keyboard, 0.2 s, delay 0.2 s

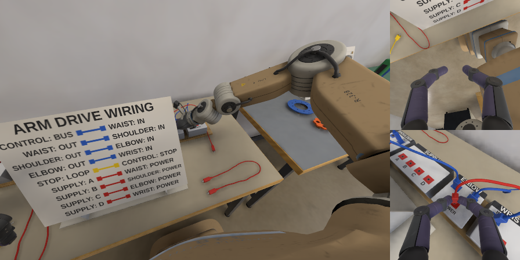R -103 423 432, -63 66 40, 52 -2 86, 7, tips 0 -12 146, 0 11 146. L -308 251 18, 4 98 -22, 100 -4 1, 28, tips 0 23 146, 0 -22 147. Base. Head -18 46. Camera 1334, 0 72 69, 100 0 0

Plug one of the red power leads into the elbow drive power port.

R> f5 x7
